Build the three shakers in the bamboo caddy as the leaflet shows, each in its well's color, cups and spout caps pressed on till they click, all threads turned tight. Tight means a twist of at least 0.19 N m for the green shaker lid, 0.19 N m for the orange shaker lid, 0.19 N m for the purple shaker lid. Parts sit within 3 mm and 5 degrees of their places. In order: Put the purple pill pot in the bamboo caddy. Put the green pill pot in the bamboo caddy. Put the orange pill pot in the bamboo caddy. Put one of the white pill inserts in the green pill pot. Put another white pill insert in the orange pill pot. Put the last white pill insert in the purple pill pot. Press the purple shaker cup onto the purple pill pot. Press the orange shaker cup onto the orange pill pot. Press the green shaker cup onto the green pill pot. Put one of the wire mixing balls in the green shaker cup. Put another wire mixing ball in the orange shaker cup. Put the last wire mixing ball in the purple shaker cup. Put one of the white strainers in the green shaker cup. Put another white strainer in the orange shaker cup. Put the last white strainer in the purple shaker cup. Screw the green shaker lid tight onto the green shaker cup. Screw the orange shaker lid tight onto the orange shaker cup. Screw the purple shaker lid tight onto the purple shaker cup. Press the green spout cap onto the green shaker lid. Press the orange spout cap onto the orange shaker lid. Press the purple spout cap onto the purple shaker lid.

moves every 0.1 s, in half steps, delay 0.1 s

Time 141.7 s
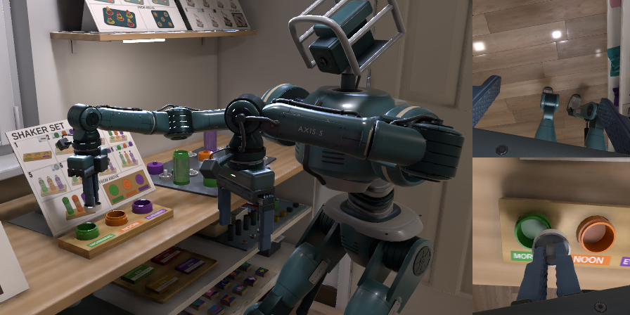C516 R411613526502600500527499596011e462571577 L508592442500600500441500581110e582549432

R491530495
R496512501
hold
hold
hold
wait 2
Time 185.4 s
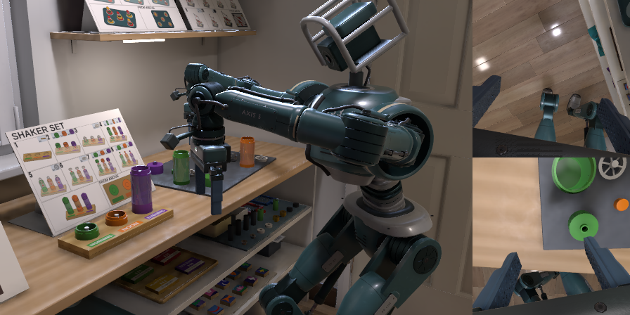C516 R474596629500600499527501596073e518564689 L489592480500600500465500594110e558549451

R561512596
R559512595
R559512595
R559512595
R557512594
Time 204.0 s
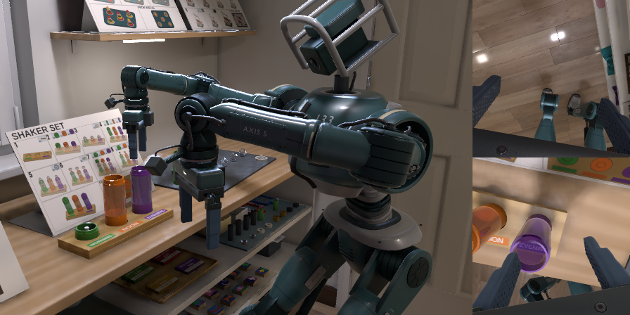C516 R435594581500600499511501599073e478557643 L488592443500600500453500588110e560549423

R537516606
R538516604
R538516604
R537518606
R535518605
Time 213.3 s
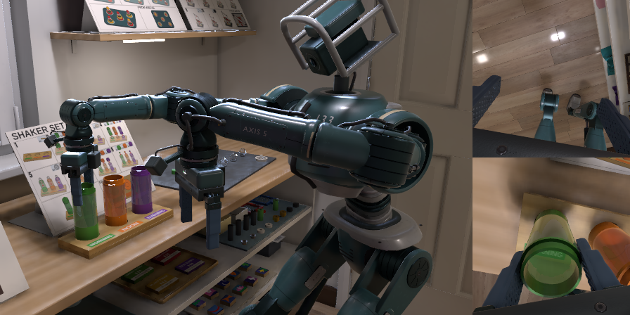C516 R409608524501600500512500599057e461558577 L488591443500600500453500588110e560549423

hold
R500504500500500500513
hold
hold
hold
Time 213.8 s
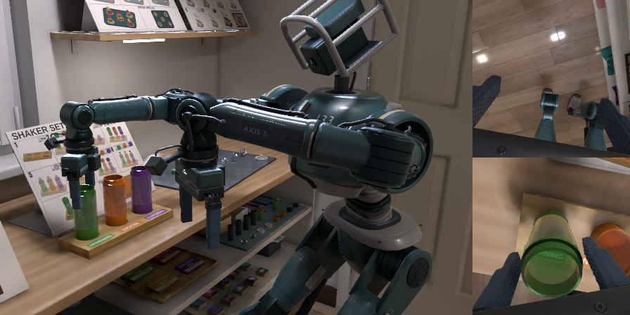C516 R409609524501600500512500599070e461559578 L488592443500600500453500588110e560549423

R500496500
R500480500
R501458502
R504428509
R510414524e505452526
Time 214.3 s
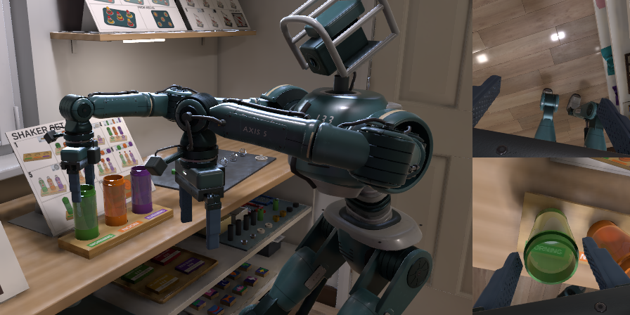C516 R410601525501600500512500599070e462555578 L488592443500600500453500588110e560549423

R525430552
R542460582
R550486599
R551502601498502499500
R551510601
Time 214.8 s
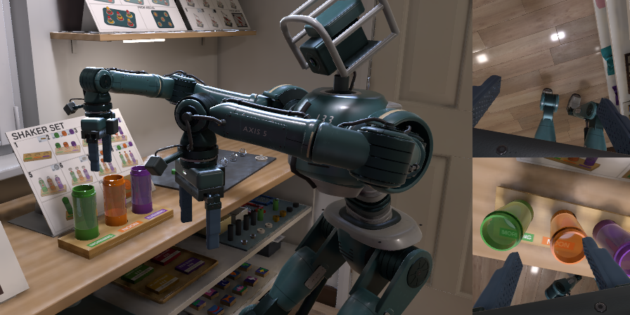C516 R418590542500600500512500599070e461550599 L488592443500600500453500588110e560549423

R552510604e530510616
R552510604
R552512604501500498476
R550514603
R550512603
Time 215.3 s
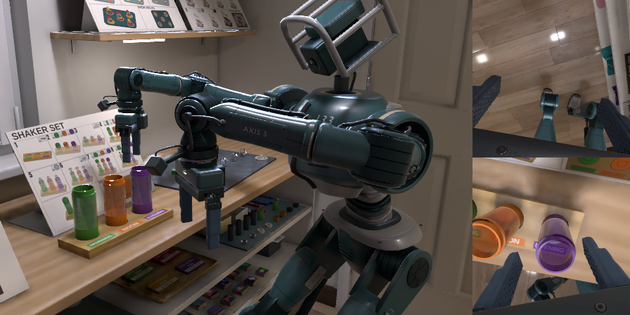C516 R433594572500600499512501599061e472555635 L488592443500600500453500588110e560549423

R551514601
R551516601
R551520601
R549524601
R549526601
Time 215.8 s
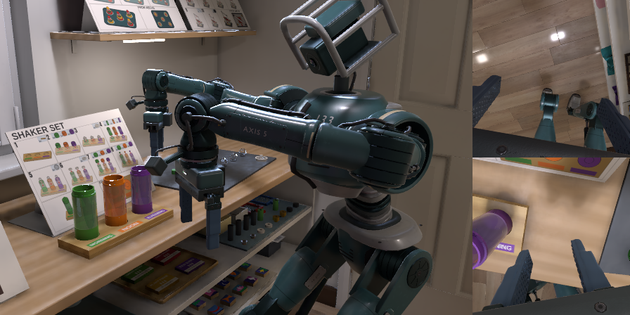C516 R446598599500600499512501599046e491563656 L488592443500600500453500588110e560549423

R550526599
R550528599
R550526599e598540537
R550526599e598532529
R548528596e601510524
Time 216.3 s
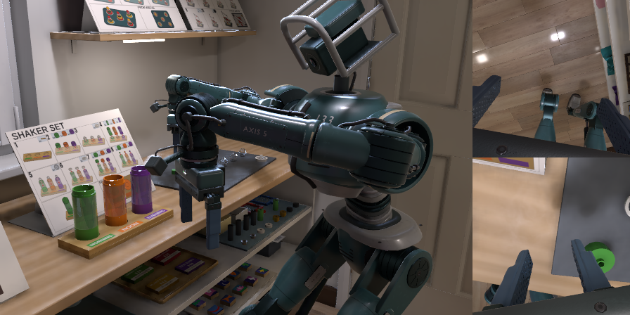C516 R459605625500600499512501599046e516572668 L488591443500600500453500588110e560549423

R550530599e609484520
R549526601e603480510
R549524601
R548526598
R548528598
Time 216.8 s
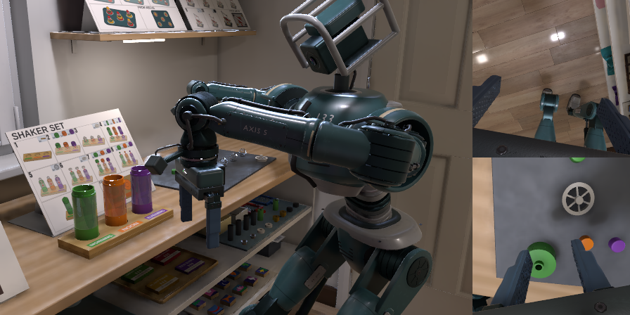C516 R472613652500600499512501599046e543570671 L488592443500600500453500588110e560548423

R548526598e567510489
R550528599e561510488
R550528599e551510487
R550526599e541506488
R547526594e532504490
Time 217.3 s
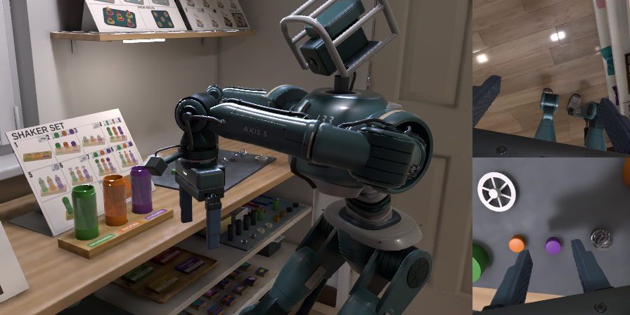C516 R485620678500600498512502599046e558572668 L488592443500600500453500588110e560549423

R536522574e521502493
R524518548502500499500e509504496
R512510524e507500498
Re500500500
hold
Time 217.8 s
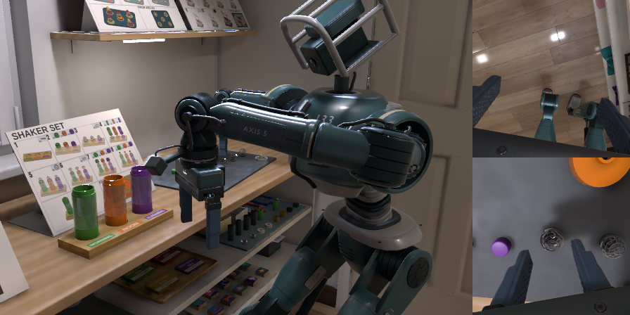C516 R490624690500600499512501599046e561573667 L488592443500600500453500588110e560549423

hold
R498512499
R498524499
R500536500
R500540500
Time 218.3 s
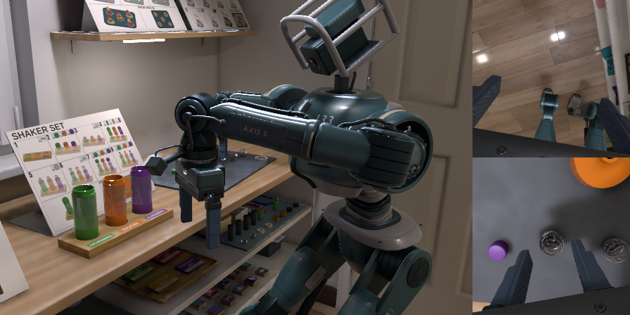C516 R490627690501600499512501599046e561573667 L488592443500600500453500588110e560549423

R501534498
R500524500500500500460
R500512500500500500460
R500506500500500500460
hold
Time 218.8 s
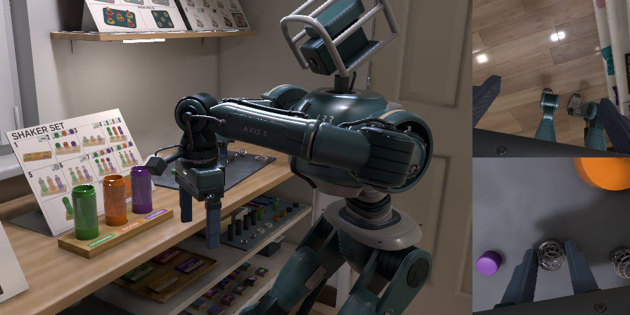C516 R490634690501600499512501599030e561575667 L488592443500600500453500588110e560549423

hold
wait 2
R499482496
R493464488
R480452459e495492503
R464452428e484496506
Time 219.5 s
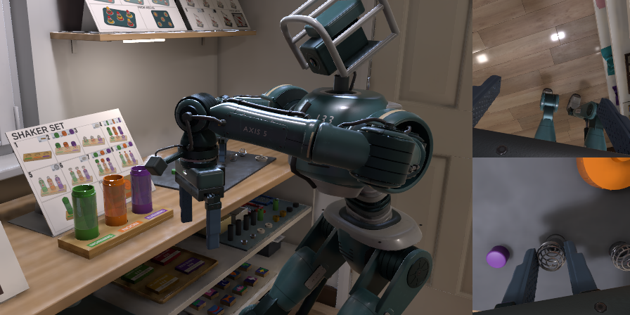C516 R488628686501600499512501599030e560574667 L488592443500600500453500588110e560549423

R455456409
R452464404500500500500
R452470404
R452472402e445500512
R452472402
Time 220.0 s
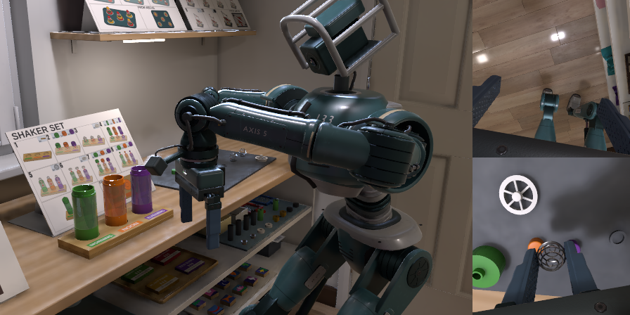C516 R477619663501600500512499599030e553572669 L488592443500600500453500588110e560549423

R452472404
R452472404
R452470402
R452470402e402494494
R452472404e398498486
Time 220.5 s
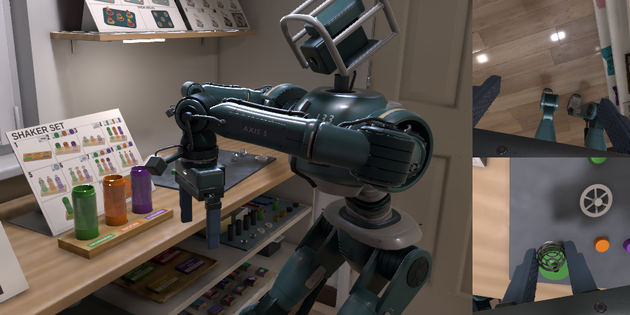C516 R464610635501600501512499599030e527569671 L488592443500600500452500588110e560548423

R450472403
R450470401498500499500
R452470402
R452472404
R452472404
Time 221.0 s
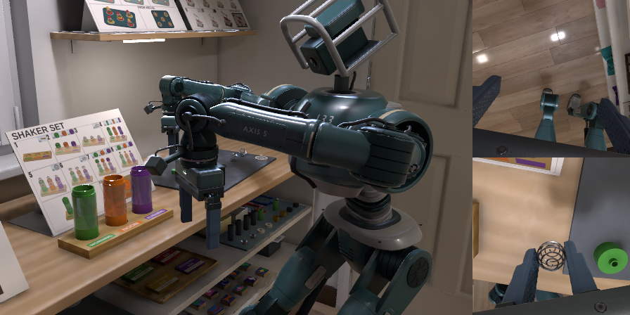C516 R451602609501600500512500599030e499566662 L488592443500600500453500588110e560549423

R452472402
R452472404
R452474404
R452476402
R450478401e432478415
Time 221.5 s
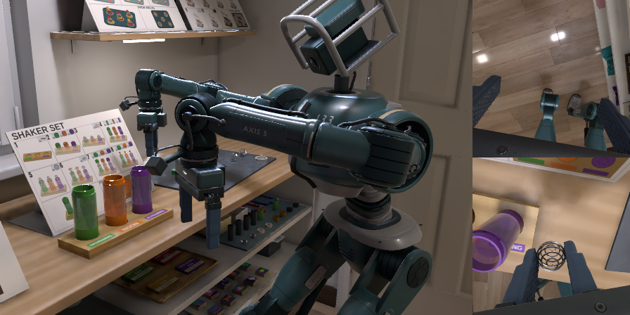C516 R438595583501600500512500599030e476561642 L488592443500600500453500588110e560549423

R448482401e441474411
R448484401
R450488401
R450488401
R448492401
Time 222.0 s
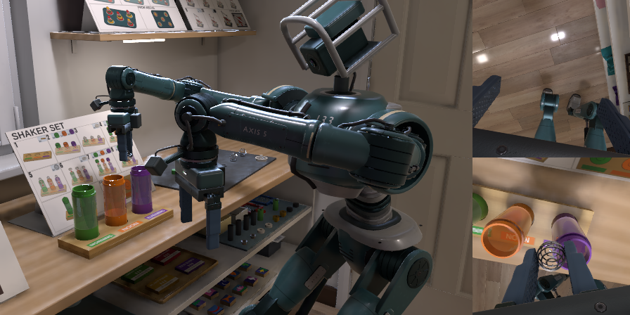C516 R425591556502600500512500599030e463556616 L488591443500600500453500588110e560549423

R447492398
R449494399
R448496403
R452514412501498504500
R460532427
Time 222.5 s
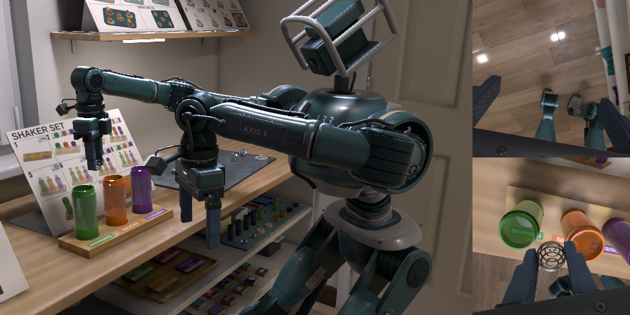C516 R413590530502600500512500599030e461554583 L488592443500600500453500588110e560549423

R476544458
R489544487
R496530501
R498512501
hold
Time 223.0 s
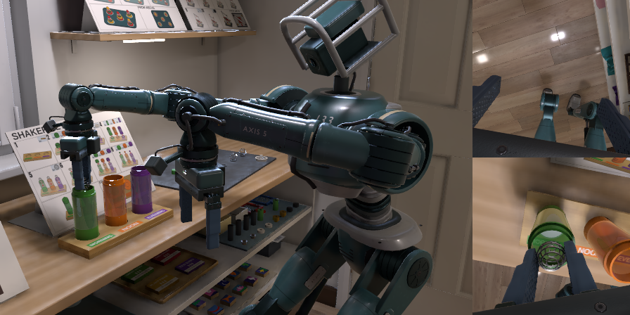C516 R410599524500600500512500599030e462557576 L488592443500600500453500588110e560549423

R499500502
hold
hold
R500500500500500500512
hold
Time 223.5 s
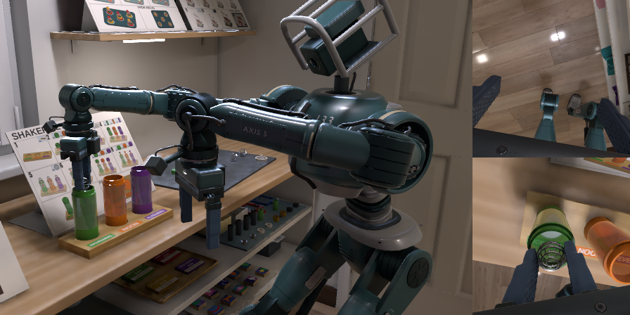C516 R409599524500600500512500599033e462557576 L488592443500600500453500588110e560549423

hold
hold
R501492502e502488509
R506476510
R514468531
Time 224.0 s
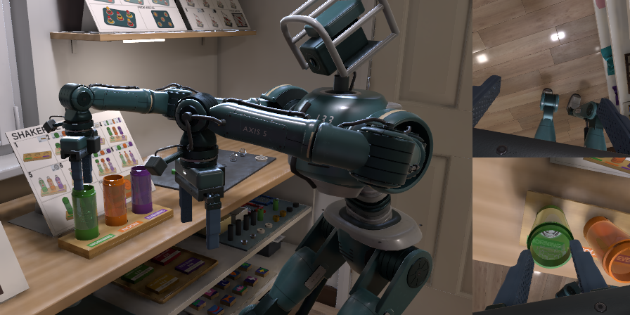C516 R410596525500600500512500599042e462555577 L488591443500600500453500588110e560548423

R531476562498500499500
R543486586
R550496599
R552502599
R551504601e523512618
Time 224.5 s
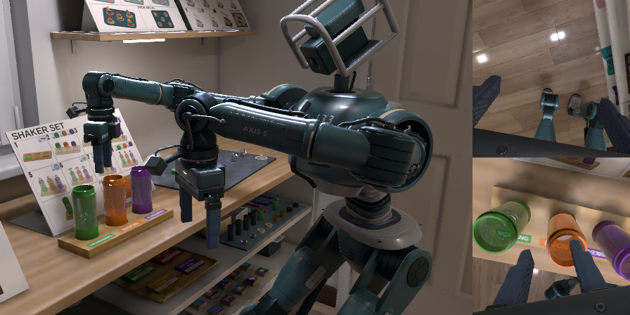C516 R420593546499600499512501599042e461557607 L488592443500600500453500588110e560548423

R551504601e532506610
R551506601
R552506599501500498504
R550506599
R549508601
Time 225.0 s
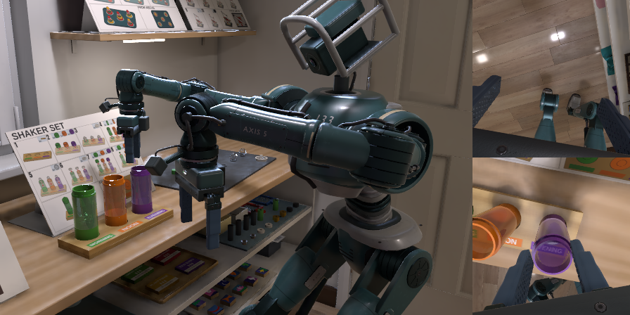C516 R433595573499600499512501599046e471560635 L488592443500600500453500588110e560549423

R549512601
R549514601
R550518599
R550520597
R550522599
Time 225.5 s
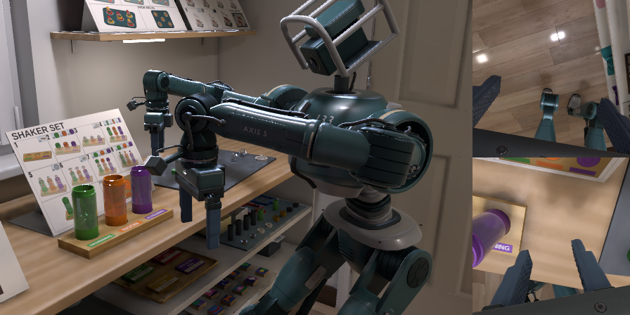C516 R445598597499600499512501599046e486564653 L488592443500600500453500588110e560549423

R548520598
R548520598
R548522598e601518540 Le500500500
R548522598e603520532
R548522598e603516524
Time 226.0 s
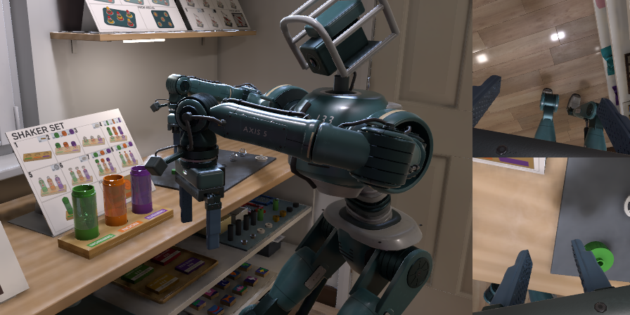C516 R459605626500600499512501599046e518569669 L488592443500600500453500588110e560549423

R550522597e602498515
R550522599
R548520598
R546522598
R548522598
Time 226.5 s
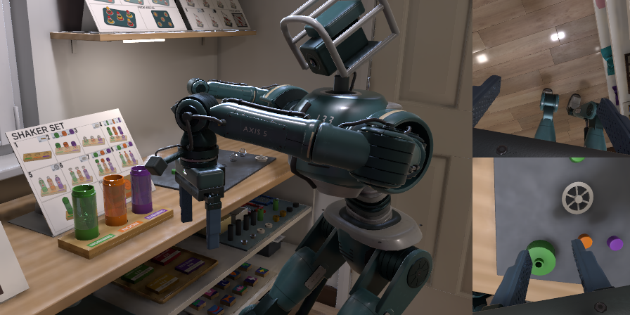C516 R472611652500600499512501599046e543569671 L488592443500600500453500588110e560549423

R550522599e565508489
R550520599e561510488
R548522598e553506488
R548522598e541508488
R548520598
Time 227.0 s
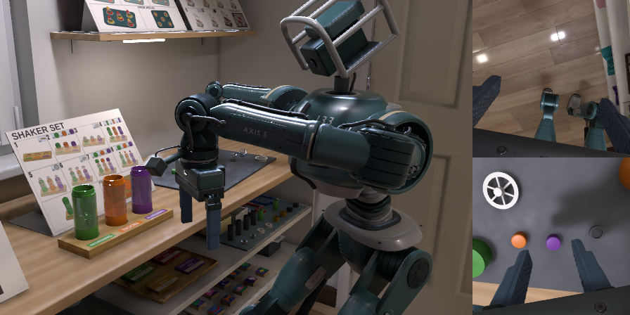C516 R485616678500600499512501599046e558571668 L488592443500600500453500588110e560549423

R550522599
R550522599
R550520599
R543520586
R529518562
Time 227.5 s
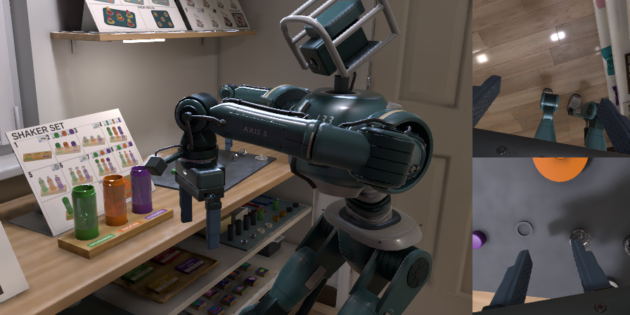C516 R497622703500600498512502599046e562571667 L488592443500600500453500588110e560549423

R515512535502500499500
R506506514
hold
hold
hold
R500510500
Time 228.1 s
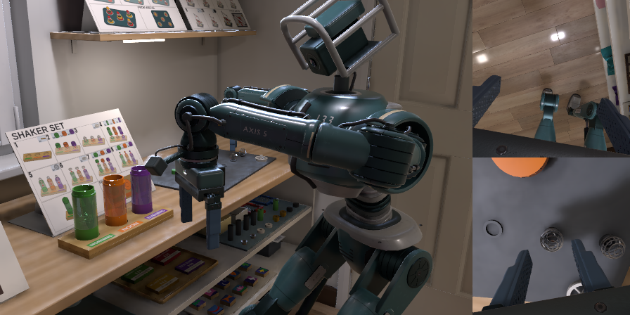C516 R499624708500600499512501599046e562571667 L488592443500600500453500588110e560549423

R500522500
R500536500e501520498
R500542500e499526498
R499534502e501520496
R500522500500500500460e501510498
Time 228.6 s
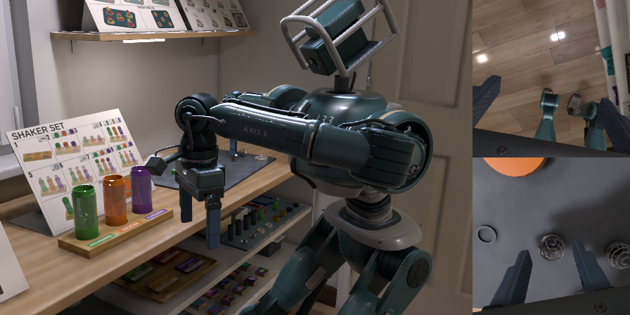C516 R499632708500600499512501599046e561575667 L488591443500600500453500588110e560548423

R500512500500500500460e500504500
R500506500500500500460
R500502500500500500465
hold
hold
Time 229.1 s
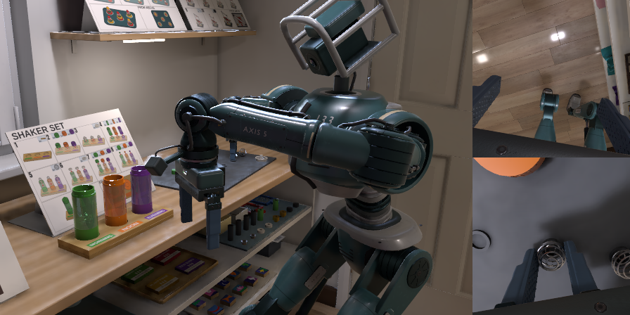C516 R500634708500600499512501599030e561576667 L488592443500600500453500588110e560549423

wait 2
R499482498
R494464490
R480454459
R466456428
R457462409
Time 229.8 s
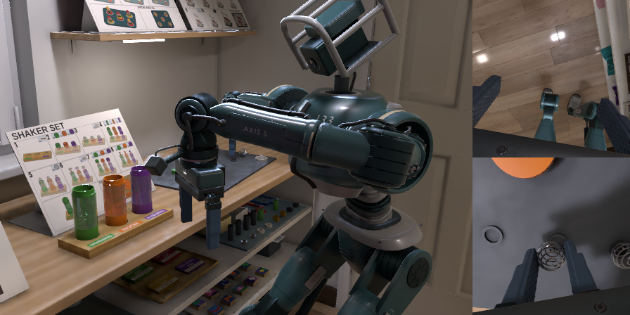C516 R497627702500600499512500599030e562573667 L488592443500600500453500588110e560549423

R454468404500500500500
R452472402
R454474402e475502508
R454476402
R452476402
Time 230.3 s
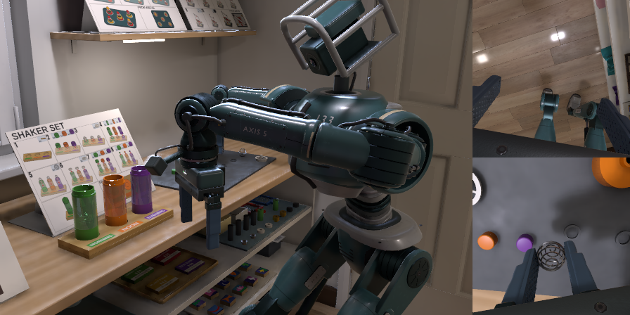C516 R485618677500600501512499599030e558571668 L488591443500600500453500588110e560548423

R452476402
R454474402e441496513
R454476402e435500511
R454476404e429486510
R452476404e419470507
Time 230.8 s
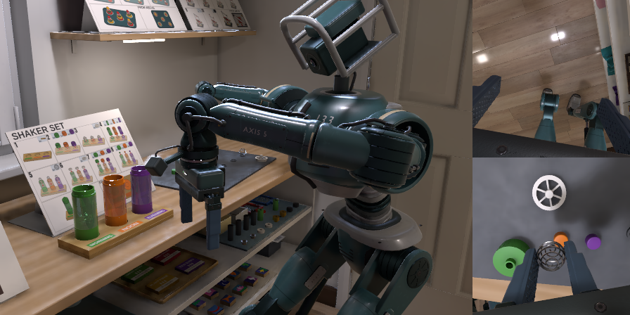C516 R473612651500600501512499599030e541569671 L488591443500600500453500588110e560548423

R453476400
R452476402
R454476404
R454476404
R454474402
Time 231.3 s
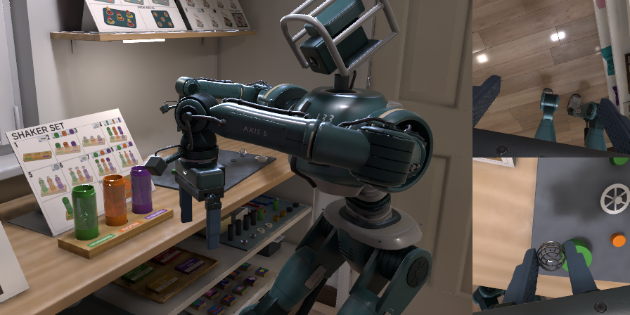C516 R460605625500600501512499599030e516565668 L488592443500600500453500588110e560548423

R454474402
R454476402
R452476404
R452476404
R454474404
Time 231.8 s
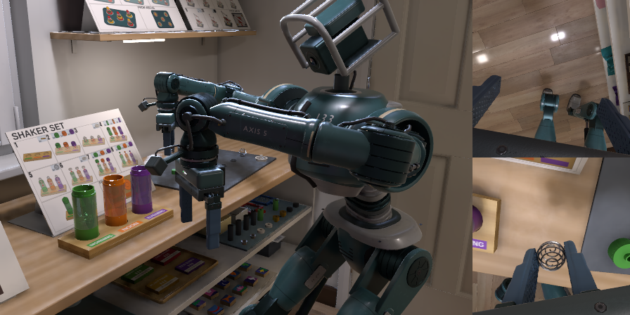C516 R448598599501600501512499599030e488565654 L488592443500600500453500588110e560548423

R454476402e421488424
R452478402
R452478402
R452482402
R452484404
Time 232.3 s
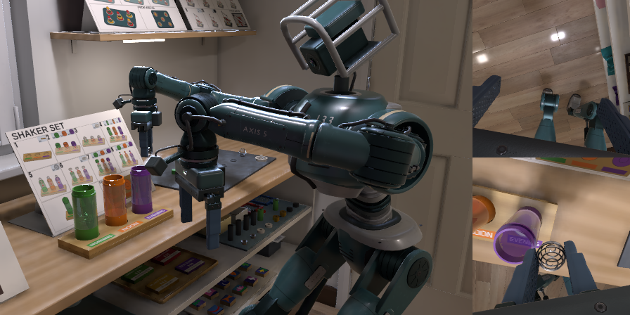C516 R437593576501600501512499599030e472562637 L488592443500600500453500588110e560549423

R452488402e458476405
R454494404
R455510413
R464530428
R478544459
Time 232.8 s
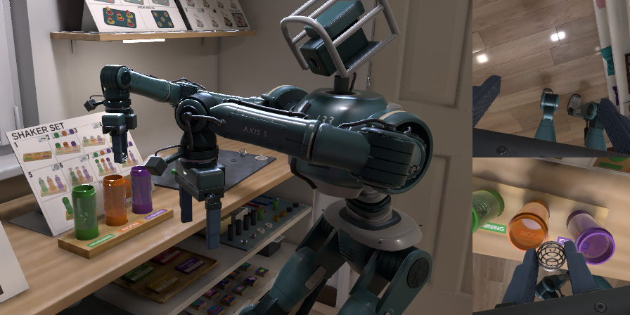C516 R424591548501600501512499599030e461558608 L488592443500600500453500588110e560549423

R491546487
R498530501
hold
hold
hold
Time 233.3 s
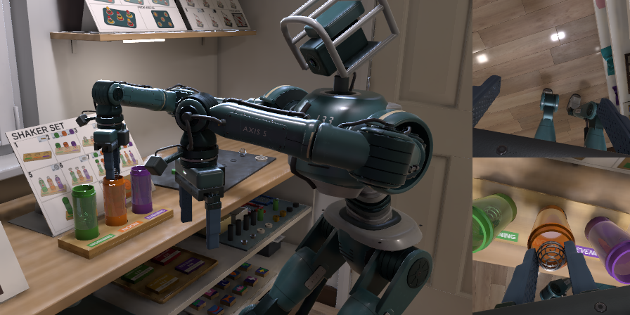C516 R423599545500600500512500599030e460561607 L488592443500600500453500588110e560549423

R499500502500500500512
hold
hold
hold
R503492503
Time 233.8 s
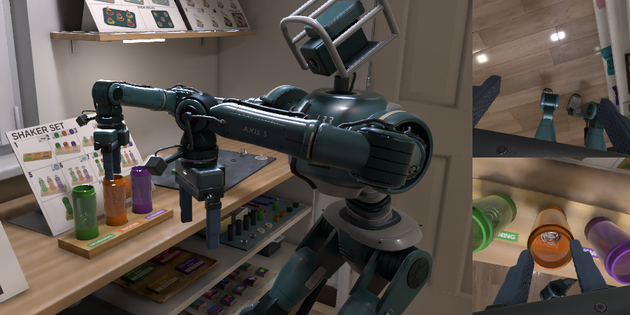C516 R422599545500600500512500599042e460561607 L488592443500600500453500588110e560549423

R506476510
R517468536498500501500
R534476572
R546490596e533500600
R550500603
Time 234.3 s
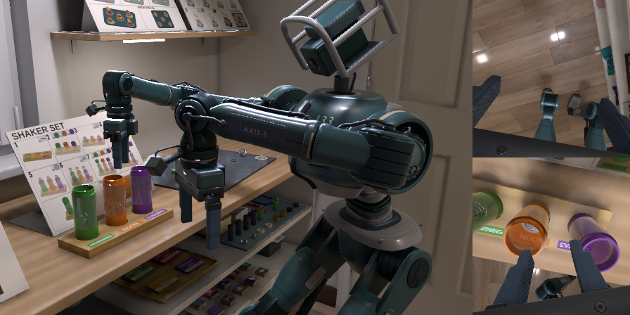C516 R429593558499600499512501599042e464560621 L488591443500600500453500588110e560549423

R550506603
R552510606
R552512606
R550514603
R550516603501500498504
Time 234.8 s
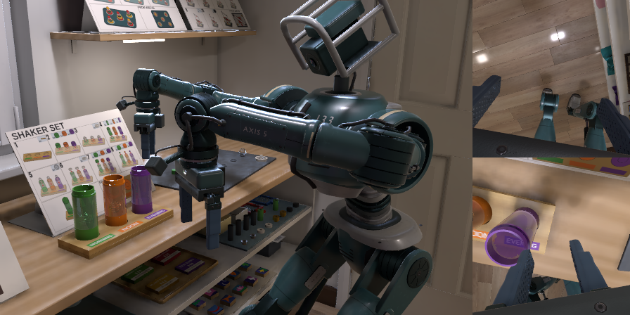C516 R442596586499600499512501599042e480564647 L488592443500600500453500588110e560549423

R550516603
R550518603
R549520603
R550520603
R550520603
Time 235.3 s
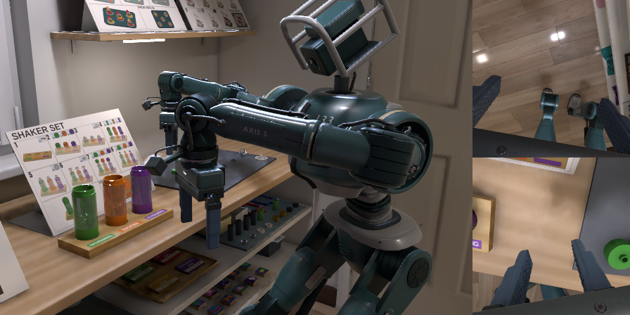C516 R455601613499600499512501599046e506566665 L488592443500600500453500588110e560549423

R549520603e607512534 Le500498500
R549520603e606516523
R549520601e605504517
R550520603e603490510
R550520603
